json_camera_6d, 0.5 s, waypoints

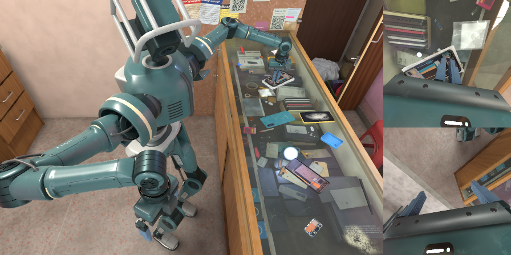R -77 227 647, 2 70 72, 49 -63 60, 110. L 469 -272 1410, 1 69 72, -99 -8 9, 8. Base. Camera 882, -2 -70 -72
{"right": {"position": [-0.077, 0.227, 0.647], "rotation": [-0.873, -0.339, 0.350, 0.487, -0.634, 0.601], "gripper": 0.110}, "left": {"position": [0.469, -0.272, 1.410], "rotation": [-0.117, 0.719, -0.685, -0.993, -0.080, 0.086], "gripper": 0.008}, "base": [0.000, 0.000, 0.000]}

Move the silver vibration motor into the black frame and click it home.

{"right": {"position": [-0.077, 0.227, 0.647], "rotation": [-0.873, -0.339, 0.349, 0.487, -0.634, 0.601], "gripper": 0.110}, "left": {"position": [0.468, -0.267, 1.416], "rotation": [-0.113, 0.721, -0.683, -0.994, -0.076, 0.084], "gripper": 0.000}, "base": [0.000, 0.000, 0.000]}
